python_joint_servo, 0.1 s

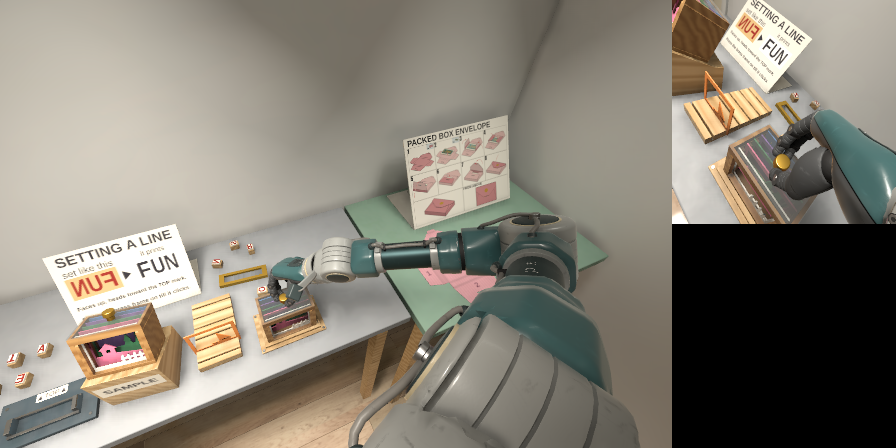R joints 3 69 -34 110 41 -30 43, 459 -263 127, 5 24 -97, 99 8 7, 15, tips 16 31 124, 24 59 125, 6 63 125, -10 43 56, -22 42 51. Torso joints 872. Base. Camera 106 -65 775, 47 -51 -72, -74 -68 0
arm.servo_j([0.058, 1.196, -0.599, 1.920, 0.716, -0.517, 0.757])
arm.gripper.move(0.015)
arm.move_thumb(0.016, 0.031, 0.124)
arm.move_index(0.024, 0.059, 0.125)
arm.move_middle(0.006, 0.063, 0.125)
arm.move_ring(-0.010, 0.043, 0.056)
arm.move_little(-0.022, 0.042, 0.051)
torso.move(0.872)
base.move(0.000, 0.000, 0.000)

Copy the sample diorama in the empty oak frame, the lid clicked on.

arm.servo_j([0.060, 1.194, -0.601, 1.916, 0.718, -0.517, 0.755])
arm.gripper.move(0.017)
arm.move_thumb(0.016, 0.030, 0.124)
arm.move_index(0.024, 0.061, 0.125)
arm.move_ring(-0.010, 0.043, 0.055)
arm.move_little(-0.021, 0.041, 0.051)
